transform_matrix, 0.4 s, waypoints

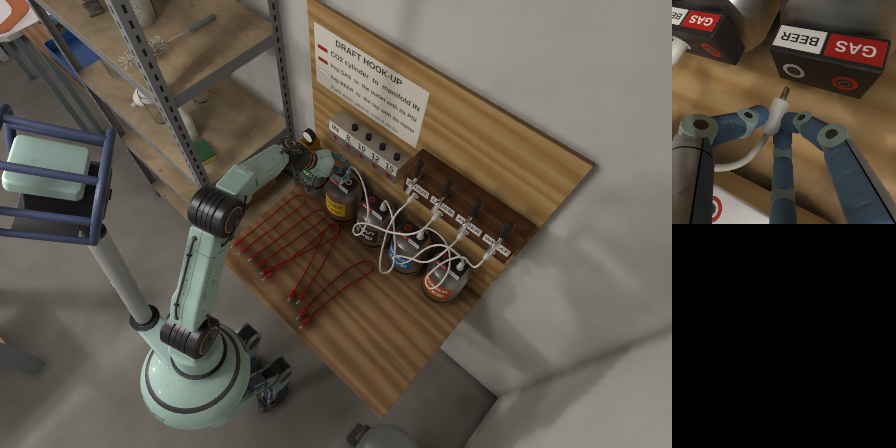R 662 53 285, 67 -39 -63, 52 85 2, 6, tips 0 -24 145, 5 1 147, -5 1 147. Base. Camera 4 -505 1444, 36 33 -87, 68 -74 0
matrix: -0.531 0.521 0.668 0.662 0.346 0.853 -0.391 0.053 -0.773 0.024 -0.633 0.285; gripper: 0.006; thumb: 0.000 -0.024 0.145; index: 0.005 0.001 0.147; middle: -0.005 0.001 0.147
base: 0.000 0.000 0.000

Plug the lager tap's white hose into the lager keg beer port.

matrix: -0.531 0.521 0.668 0.663 0.345 0.853 -0.391 0.053 -0.774 0.022 -0.633 0.283; gripper: 0.037; thumb: 0.000 0.006 0.128; index: -0.032 -0.019 0.108; middle: 0.032 -0.019 0.108
base: 0.000 0.000 -0.001
